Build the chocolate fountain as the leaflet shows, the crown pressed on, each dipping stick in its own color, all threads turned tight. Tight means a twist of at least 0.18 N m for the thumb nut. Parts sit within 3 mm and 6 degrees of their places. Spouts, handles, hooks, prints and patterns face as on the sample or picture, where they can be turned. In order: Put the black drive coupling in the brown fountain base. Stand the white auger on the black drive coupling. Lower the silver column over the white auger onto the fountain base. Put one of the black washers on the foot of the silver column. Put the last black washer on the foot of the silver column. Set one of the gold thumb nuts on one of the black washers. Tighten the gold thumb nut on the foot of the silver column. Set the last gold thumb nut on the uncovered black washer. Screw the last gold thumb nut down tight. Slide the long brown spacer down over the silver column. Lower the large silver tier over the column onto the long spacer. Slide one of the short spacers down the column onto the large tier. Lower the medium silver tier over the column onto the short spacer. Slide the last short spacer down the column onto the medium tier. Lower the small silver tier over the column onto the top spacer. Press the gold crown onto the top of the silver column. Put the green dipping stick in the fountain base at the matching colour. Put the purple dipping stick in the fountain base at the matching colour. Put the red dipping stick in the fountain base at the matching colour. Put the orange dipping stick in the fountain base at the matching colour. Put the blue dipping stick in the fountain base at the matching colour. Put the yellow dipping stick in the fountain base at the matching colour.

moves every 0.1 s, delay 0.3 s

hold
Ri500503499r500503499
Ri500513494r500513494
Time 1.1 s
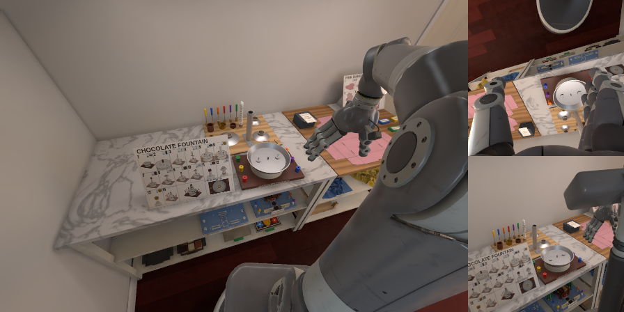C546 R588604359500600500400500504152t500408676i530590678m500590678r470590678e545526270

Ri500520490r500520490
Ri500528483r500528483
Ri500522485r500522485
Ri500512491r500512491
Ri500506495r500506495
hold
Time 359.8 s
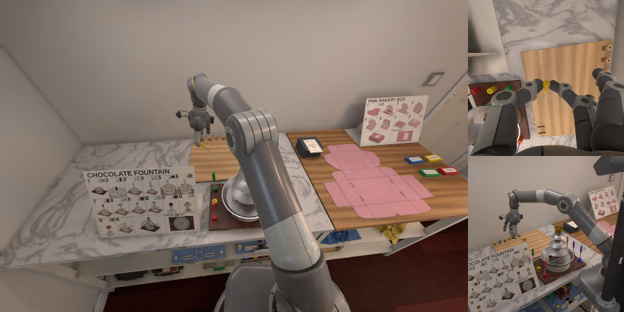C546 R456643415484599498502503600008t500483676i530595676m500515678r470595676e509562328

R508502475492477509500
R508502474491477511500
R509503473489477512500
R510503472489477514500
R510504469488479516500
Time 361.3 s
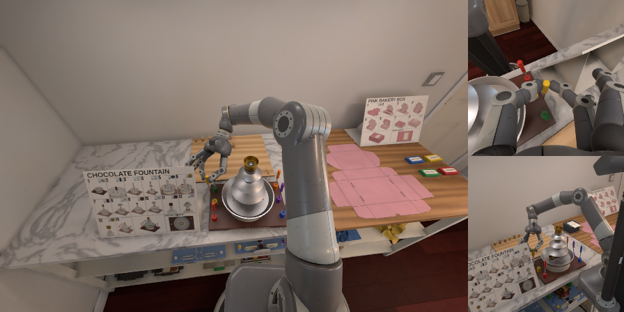C546 R472647364465563431410498544008t500483676i530595676m500515678r470595676e538560333

R503500497
hold
hold
hold
hold
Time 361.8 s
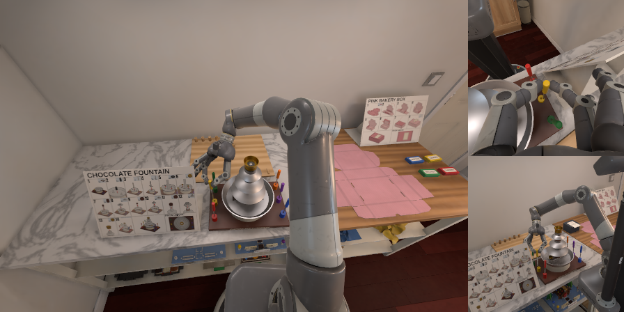C546 R476648359465562430410498544008t500483676i530595676m500515678r470595676e540557331

hold
hold
R501500500
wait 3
R502501498500500501500
R505502497500500502500
R506502497
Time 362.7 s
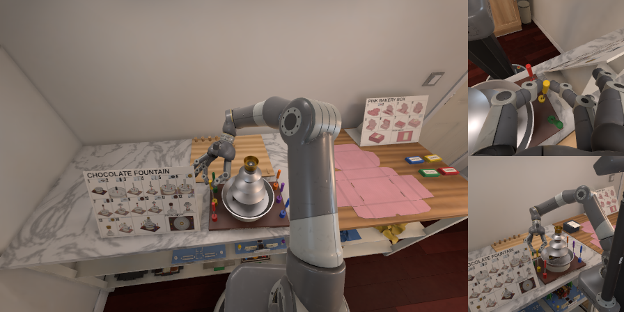C546 R476648359465562430410499544008t500483676i530595676m500515678r470595676e540557331

R504501498500500501500
R502501499
hold
hold
hold
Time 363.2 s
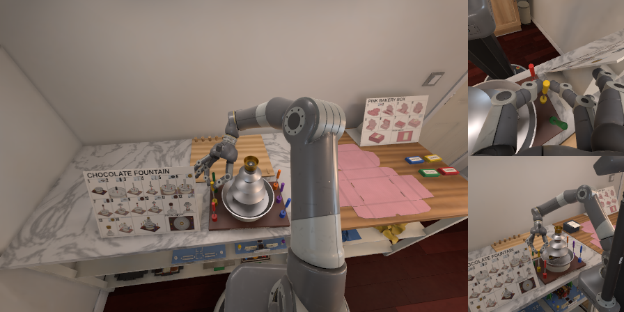C546 R478649358463562430410497544008t500483676i530595676m500515678r470595676e542557330

R500501500
R500502500
R500503500
R500505500
R500505500
R500504500
hold
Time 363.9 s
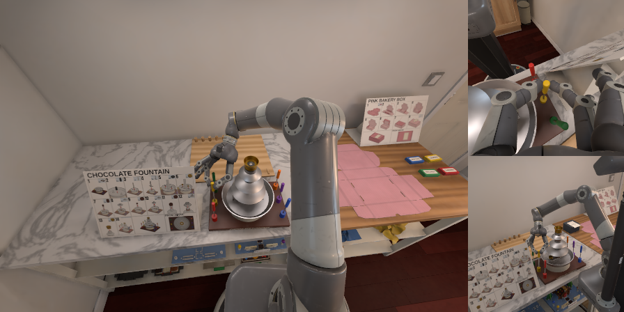C546 R478650358464562430410497544008t500483676i530595676m500515678r470595676e542557330

hold
hold
R500503500
R500507500
R500510500
R501511500
